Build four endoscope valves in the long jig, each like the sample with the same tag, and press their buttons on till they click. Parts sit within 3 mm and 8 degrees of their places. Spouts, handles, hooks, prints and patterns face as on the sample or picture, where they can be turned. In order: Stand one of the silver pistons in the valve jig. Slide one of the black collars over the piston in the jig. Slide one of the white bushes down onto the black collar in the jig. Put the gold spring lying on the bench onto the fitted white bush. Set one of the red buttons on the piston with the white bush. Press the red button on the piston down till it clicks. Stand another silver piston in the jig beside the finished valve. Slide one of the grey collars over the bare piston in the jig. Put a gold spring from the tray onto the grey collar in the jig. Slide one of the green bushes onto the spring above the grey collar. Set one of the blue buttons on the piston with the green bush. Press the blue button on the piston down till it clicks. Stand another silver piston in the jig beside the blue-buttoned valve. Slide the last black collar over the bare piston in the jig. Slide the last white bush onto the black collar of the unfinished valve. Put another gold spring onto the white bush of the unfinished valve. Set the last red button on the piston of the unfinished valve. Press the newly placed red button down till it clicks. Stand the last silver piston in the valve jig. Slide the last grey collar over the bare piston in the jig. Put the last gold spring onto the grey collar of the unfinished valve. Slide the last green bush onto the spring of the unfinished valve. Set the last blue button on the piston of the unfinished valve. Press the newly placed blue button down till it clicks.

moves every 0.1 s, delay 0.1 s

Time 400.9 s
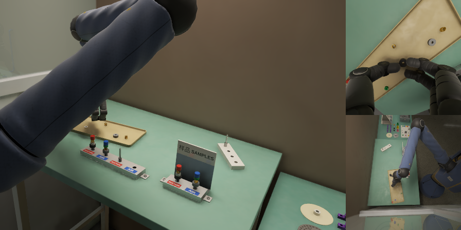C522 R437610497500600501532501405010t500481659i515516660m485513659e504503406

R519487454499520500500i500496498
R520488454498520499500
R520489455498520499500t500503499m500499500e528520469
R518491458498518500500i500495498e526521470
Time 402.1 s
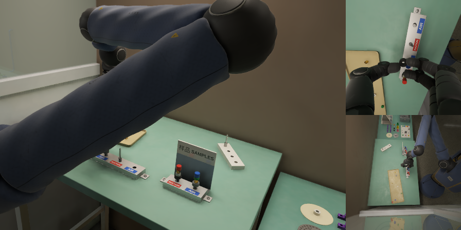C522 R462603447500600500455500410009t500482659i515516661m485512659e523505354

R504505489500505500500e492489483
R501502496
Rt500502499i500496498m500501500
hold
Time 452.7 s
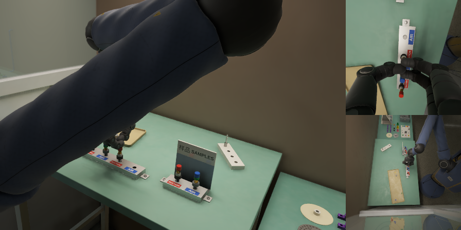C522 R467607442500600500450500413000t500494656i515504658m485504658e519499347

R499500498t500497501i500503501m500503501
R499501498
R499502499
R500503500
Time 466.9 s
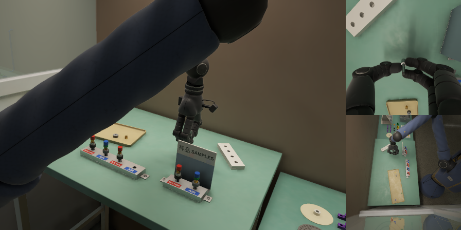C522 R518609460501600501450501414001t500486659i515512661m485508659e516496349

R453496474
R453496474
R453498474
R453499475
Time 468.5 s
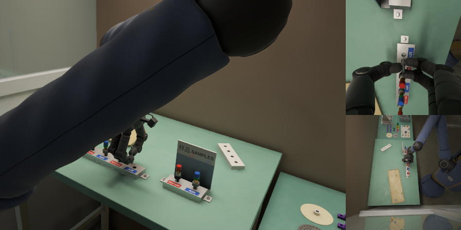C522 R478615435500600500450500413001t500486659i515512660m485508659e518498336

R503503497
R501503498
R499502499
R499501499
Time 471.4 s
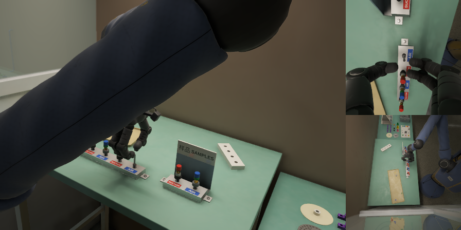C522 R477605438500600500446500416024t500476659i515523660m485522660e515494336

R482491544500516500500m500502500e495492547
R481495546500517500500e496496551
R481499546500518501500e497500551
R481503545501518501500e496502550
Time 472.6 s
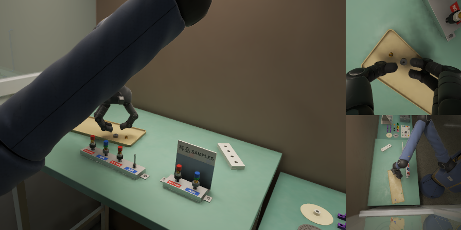C522 R455618491500600499405500469026t500475659i515524660m485523660e503495396

R498506502
R499501500
hold
hold
R500501499
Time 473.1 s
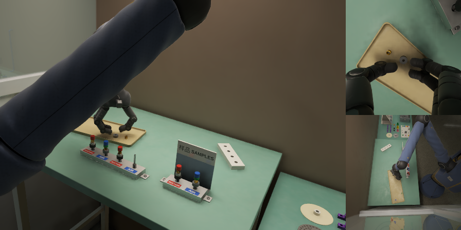C522 R455620492500600500404500471026t500475659i515524660m485523660e503496398

R499504499
R499506499
R499505498
R500503498
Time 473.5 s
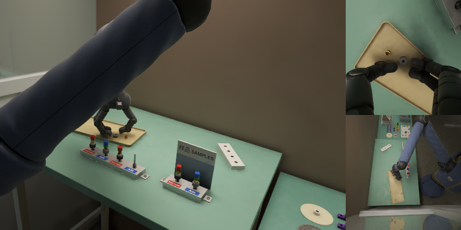C522 R455623492500600500404500471026t500475659i515524660m485523660e504498399

R500502499
R499501499
hold
hold
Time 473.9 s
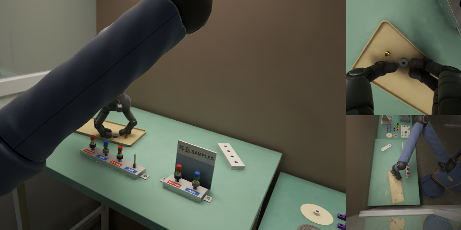C522 R455624492500600500404500471026t500475659i515524660m485523660e504498399

hold
R500498498t500506500i500495500m500495500
hold
Ri500495500m500495500
Rt500503500i500494500m500495500
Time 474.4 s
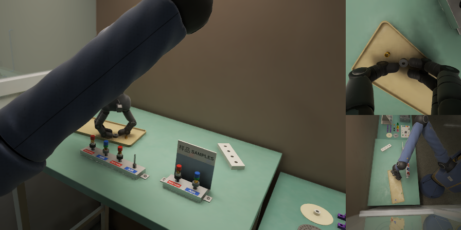C522 R455624491500600500404500471016t500480659i515519660m485519660e504498399

Rt500502500i500495500m500495500
Rt500498500i500499500m500499500
Rt500500498i500499498m500500499
Rt500501498i500499498m500500499
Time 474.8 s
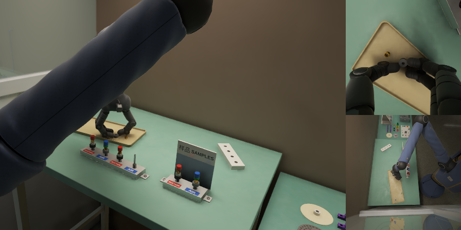C522 R455624491500600500404500471014t500480659i515517661m485516660e504498399

hold
Rt500503499i500498499m500498499
Rm500498500
hold
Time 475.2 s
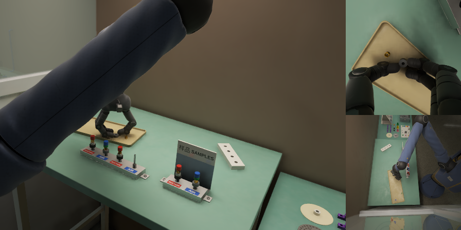C522 R455624491500600500404500471011t500482658i515517660m485515659e504498399

R499497499i500497500
R499491499
R500484497
R503478488500496500500t500502500i500496499m500499500
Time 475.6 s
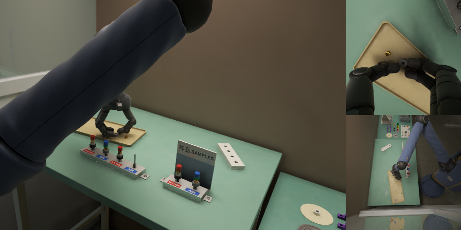C522 R455621491500600500404500471011t500482658i515517661m485514659e504497397

R506475478500492500500
R510475467500488500500t500503499i500496498
R514477459499485500500m500499500e510493458
R515479456499483500500i500496498e509493454
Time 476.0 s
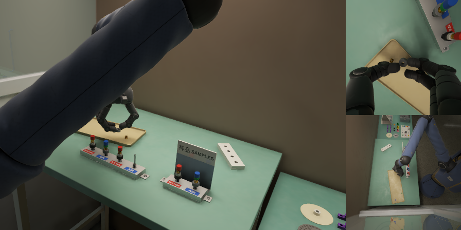C522 R460611478500600500411500454010t500482659i515516661m485513659e508494381

R515481455499483499500
R516483454499483499500
R516485453499482499500
R516488452499482500500
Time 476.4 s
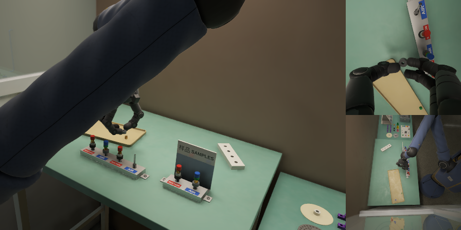C522 R468604458500600501426500432010t500482659i515516661m485513659e512492358

R516492453499482500500
R515498457499483499500e502501456
R512503463499486499500e500502464
R508506474499490499500
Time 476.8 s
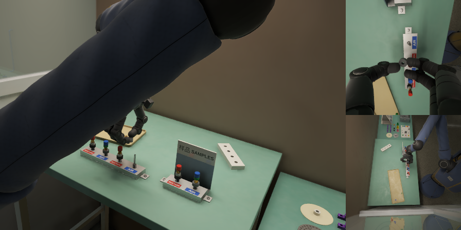C522 R475603440500600501445500416010t500482659i515516661m485513659e515494337

R505507484499494499500
R502504493
R500501497
hold
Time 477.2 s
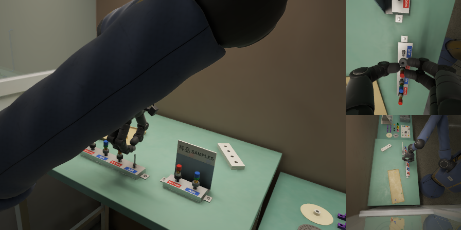C522 R477605435500600500450500413010t500482659i515516661m485513659e515495333

hold
R503501497
R506503495
R506503495
R503503497
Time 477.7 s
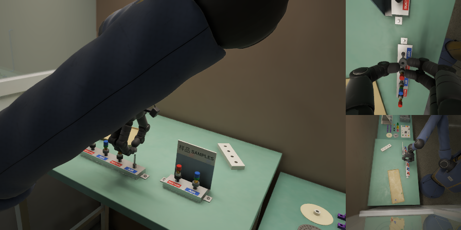C522 R479606434500600500450500413010t500482659i515516661m485513659e516496332

R500502499
R499502499
R499501499
R499501499
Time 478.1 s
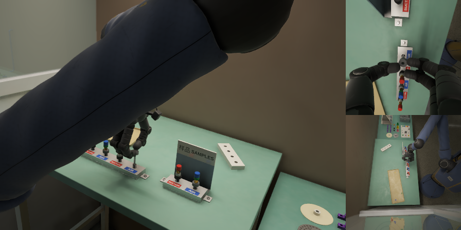C522 R479608434500600500450500413010t500482659i515516661m485513659e516496332

R498501500
R498501500
R499502500
R500502499
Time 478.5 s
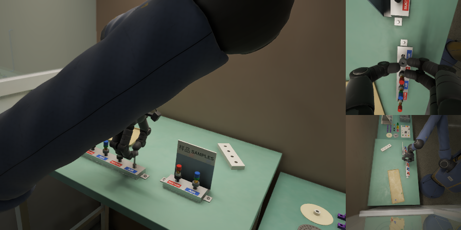C522 R479609434500600500450500413010t500482658i515516661m485513659e517497333

hold
hold
hold
R499505499
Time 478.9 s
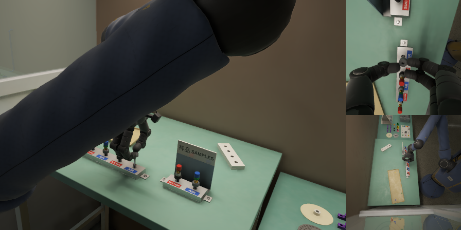C522 R479610434500600500450500413010t500482658i515516661m485513659e517497333

R499512499
R499513500
R499510500
R499507499
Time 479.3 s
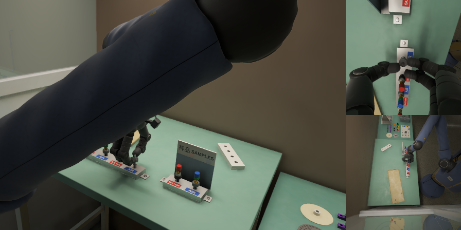C522 R479615434500600500450500413010t500482658i515516661m485513659e519500335

R499505498
hold
hold
hold
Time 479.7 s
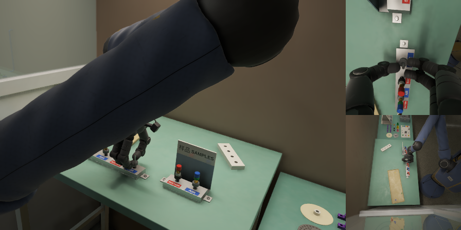C522 R479617434500600500450500413010t500482658i515516661m485513659e520501336

R499499499t500501500i500497499
Rt500500499i500499500
Rt500498500i500502500m500502500
R499496499t500497500i500503500m500503500
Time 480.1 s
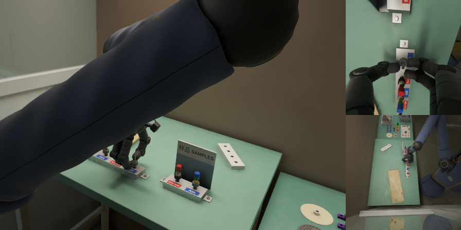C522 R479617434500600500450500413011t500481658i515516661m485513659e520501336

R499489499t500496500i500505500m500505500
R499480501m500506500
R497473507500502500500m500505501
R495470517500504500500m500504501
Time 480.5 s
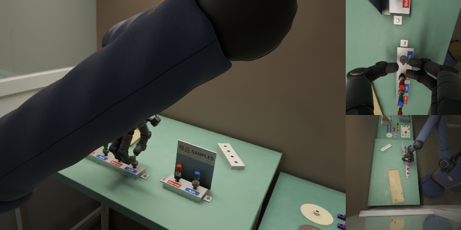C522 R479609435500600500449500414020t500477658i515521661m485519659e517497334

R492478531500508501500i500500499
R489489543500512501500e496493544
R489499549500514500500
R488504549500514500500
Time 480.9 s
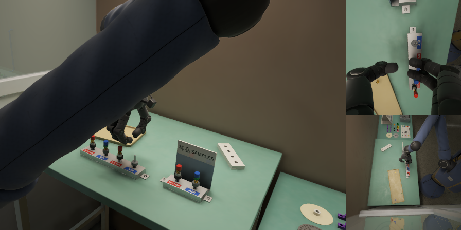C522 R474604453500600499436499424021t500477658i515521660m485521660e514493352

R488509547501514500500
R488514546501513500500
R489517545501513500500
R489519544502513500500
